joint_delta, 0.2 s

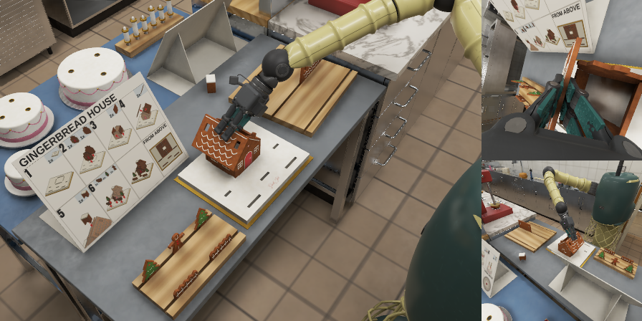R joints 111 30 63 103 -55 -26 -131, 761 117 160, 15 72 -68, 10 -70 -71, 7. Torso joints 604. Camera 65 692 1082, 48 -44 -76, -68 -73 -1

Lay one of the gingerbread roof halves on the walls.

R500501500500505499497501
